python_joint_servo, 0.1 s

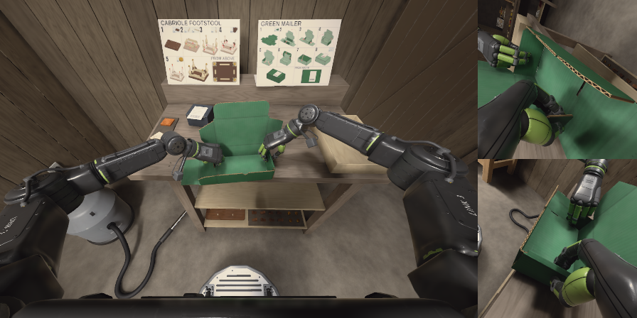R joints 76 36 -84 71 113 -65 -65, 536 -135 912, 0 0 -100, -1 100 0, 6, tips 17 44 119, 23 64 123, 6 65 122, -9 40 60, -21 40 54. L joints 63 42 -77 92 83 -42 -60, 541 98 882, 47 -2 -88, 7 100 1, 0, tips 11 -38 123, 22 -49 124, 5 -49 123, -10 -43 55, -22 -42 51. Torso joints 442. Base. Head 0 49. Camera 98 -2 1408, 66 0 -75, 0 -100 0
right.servo_j([1.335, 0.627, -1.471, 1.238, 1.980, -1.135, -1.127])
right.gripper.move(0.006)
right.move_thumb(0.017, 0.044, 0.119)
right.move_index(0.023, 0.064, 0.123)
right.move_middle(0.006, 0.065, 0.122)
right.move_ring(-0.009, 0.040, 0.060)
right.move_little(-0.021, 0.040, 0.054)
left.servo_j([1.105, 0.725, -1.347, 1.609, 1.450, -0.737, -1.054])
left.gripper.move(0.000)
left.move_thumb(0.011, -0.038, 0.123)
left.move_index(0.022, -0.049, 0.124)
left.move_middle(0.005, -0.049, 0.123)
left.move_ring(-0.010, -0.043, 0.055)
left.move_little(-0.022, -0.042, 0.051)
torso.move(0.442)
base.move(0.000, 0.000, 0.000)
head.move(-0.002, 0.851)

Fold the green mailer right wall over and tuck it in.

right.servo_j([1.338, 0.610, -1.470, 1.228, 1.978, -1.130, -1.120])
right.gripper.move(0.000)
right.move_thumb(0.020, 0.070, 0.105)
right.move_index(0.021, 0.047, 0.119)
right.move_middle(0.005, 0.050, 0.117)
right.move_ring(-0.009, 0.041, 0.057)
right.move_little(-0.021, 0.041, 0.052)
left.servo_j([1.092, 0.712, -1.354, 1.578, 1.466, -0.738, -1.083])
left.move_thumb(0.021, -0.079, 0.099)
left.move_index(0.018, -0.031, 0.114)
left.move_middle(0.005, -0.033, 0.113)
left.move_little(-0.021, -0.042, 0.051)
base.move(0.000, 0.000, 0.001)
head.move(0.000, 0.848)
